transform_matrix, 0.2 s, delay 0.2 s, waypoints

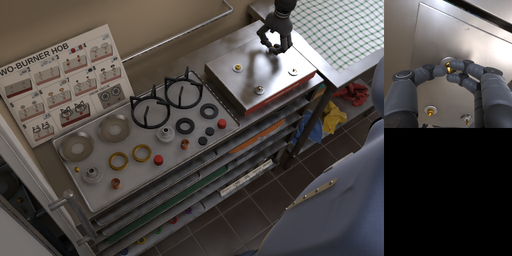R 650 -596 79, 0 0 -100, -100 -9 0, 1, tips 0 -14 158, 15 11 160, -15 7 158. Base. Camera 143 457 1229, 34 -40 -85, -71 -70 4
matrix: 0.094 -0.996 -0.001 0.650 -0.996 -0.094 -0.001 -0.596 0.001 0.002 -1.000 0.079; gripper: 0.001; thumb: 0.000 -0.014 0.158; index: 0.015 0.011 0.160; middle: -0.015 0.007 0.158
base: 0.000 0.000 0.000

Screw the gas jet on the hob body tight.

matrix: -0.649 -0.761 -0.001 0.648 -0.761 0.649 0.000 -0.598 0.000 0.001 -1.000 0.078; gripper: 0.000; thumb: 0.000 -0.006 0.154; index: 0.015 0.006 0.157; middle: -0.015 0.004 0.157
